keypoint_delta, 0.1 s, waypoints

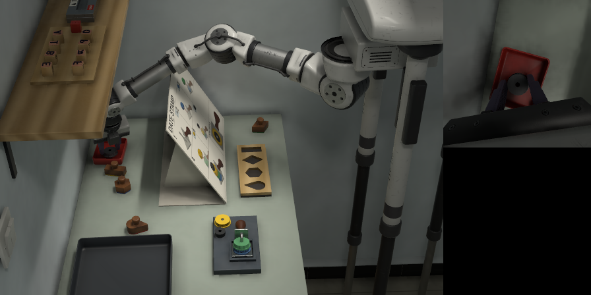R -382 1320 1765, -15 94 31, 91 1 42, 39. Base. Camera 1351, -2 60 80, 100 3 0

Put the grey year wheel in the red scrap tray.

R501504500490500495508501504 B500500500
